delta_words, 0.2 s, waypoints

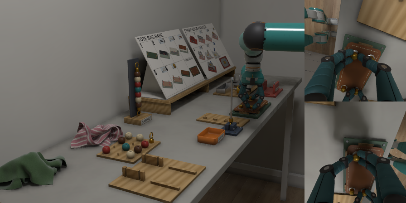R 436 439 1630, 1 100 -1, 93 -1 -37, 10, tips 0 -14 146, 12 13 146, -12 14 146. L 401 439 1480, 0 100 0, -95 0 30, 10, tips 0 14 145, 12 -12 147, -12 -13 147. Base. Camera 484, -1 27 96, 100 3 0

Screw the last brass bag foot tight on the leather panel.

R left 1 down 2 near 1 cw 15 close 10t500519490i500487494m500486494 L down 2 cw 15 close 10t500482491i500514493m500516492 B500500500
